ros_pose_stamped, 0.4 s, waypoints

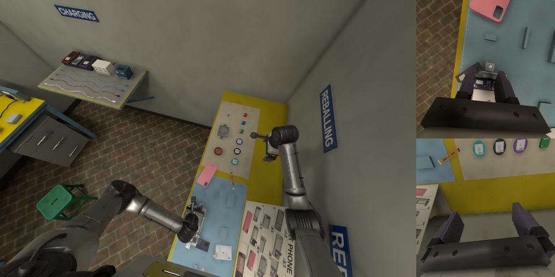R 537 -223 1140, 1 1 -100, 100 3 1, 94. L 197 75 918, 51 -4 -86, -7 -100 0, 38. Base. Camera 221 14 1799, 43 10 -90, 22 -98 0
right_pose: {position: {x: 0.5373, y: -0.2235, z: 1.1399}, orientation: {x: -0.697, y: -0.717, z: -0.008, w: 0.000}}
right_gripper: {position: 0.0940}
left_pose: {position: {x: 0.1974, y: 0.0755, z: 0.9184}, orientation: {x: 0.964, y: -0.035, z: 0.265, w: 0.009}}
left_gripper: {position: 0.0376}
base: {forward: 0.0000, left: 0.0000, turn_left: 0.000}

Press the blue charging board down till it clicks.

left_pose: {position: {x: 0.1982, y: 0.0778, z: 0.9154}, orientation: {x: 0.963, y: -0.035, z: 0.265, w: 0.009}}
left_gripper: {position: 0.0000}
base: {forward: -0.0001, left: 0.0000, turn_left: 0.000}
